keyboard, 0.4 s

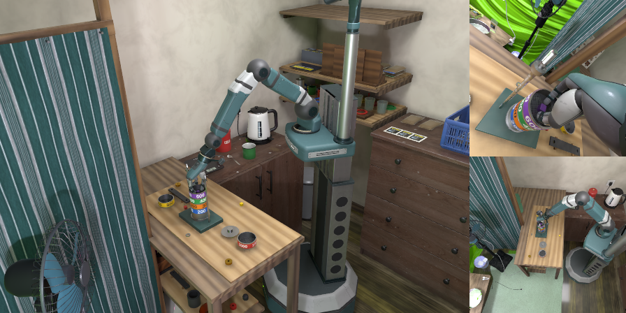R -212 944 1498, 5 100 5, -88 7 -47, 10, tips 15 29 124, 15 65 125, 7 44 68. Base. Camera 1116, -2 46 89, 100 5 0

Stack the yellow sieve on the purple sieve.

> d13 r36 w34 e3 z2 thumb 0 -1 1 index 0 1 0 middle -1 0 2
